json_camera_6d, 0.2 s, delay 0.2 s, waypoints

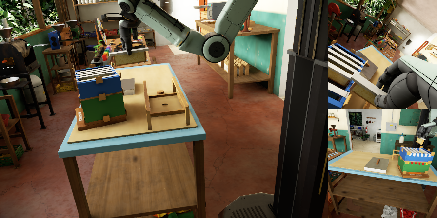R -151 -255 1134, 5 81 58, -23 -55 80, 13, tips 19 41 149, 31 73 150, 8 73 150, -14 51 67. Base. Camera 1403, -8 -91 -40
{"arm": {"position": [-0.151, -0.255, 1.134], "rotation": [-0.972, 0.171, -0.160, -0.229, -0.554, 0.800], "gripper": 0.013, "thumb": [0.019, 0.041, 0.149], "index": [0.031, 0.073, 0.150], "middle": [0.008, 0.073, 0.150], "ring": [-0.014, 0.051, 0.067]}, "base": [0.000, 0.000, 0.000]}

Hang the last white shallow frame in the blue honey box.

{"arm": {"position": [-0.249, -0.243, 1.141], "rotation": [-0.950, 0.201, -0.240, -0.309, -0.486, 0.817], "gripper": 0.001, "thumb": [0.021, 0.057, 0.144], "index": [0.030, 0.065, 0.148], "middle": [0.008, 0.065, 0.147], "ring": [-0.013, 0.051, 0.068]}, "base": [0.000, 0.000, 0.000]}
